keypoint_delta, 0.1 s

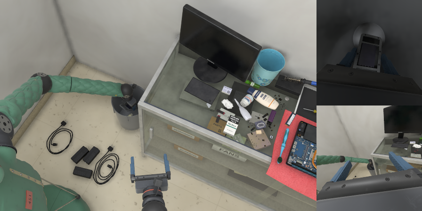R -12 1173 393, -10 19 98, 99 1 10, 110. L -153 1958 1031, 5 100 5, 73 0 -68, 71. Camera 2156, 2 88 47, 100 -2 0

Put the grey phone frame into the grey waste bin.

R500500500 L500554500493500507508500494
